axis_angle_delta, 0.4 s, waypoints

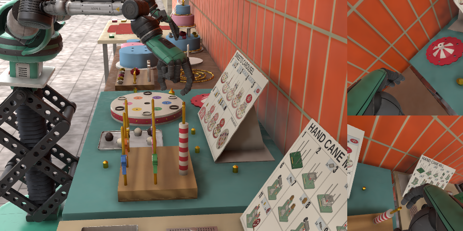R 525 -695 249, -1 1 -100, 81 -59 -1, 47, tips 15 16 124, 23 78 125, 6 78 125, -10 40 66, -21 39 60. L 574 214 210, -1 1 -100, -98 20 1, 96, tips 15 12 123, 21 -106 124, 4 -106 125, -13 -107 122, -28 -104 102. Base. Camera 417 -1719 573, 10 93 -37, 99 -11 -1

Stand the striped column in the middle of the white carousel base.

right position: 1.4 -1.4 -1.9; rotation: -0.13 -0.22 -0.97 4.1; gripper: 4.9; thumb: 0.0 -0.1 0.0; index: 0.0 0.1 0.0; middle: 0.0 0.0 0.0; ring: 0.0 0.0 0.0; little: 0.1 0.0 0.0
left position: 0.1 0.4 -0.1; rotation: 0.59 0.78 0.20 0.2
base: 0.0 0.0 0.0
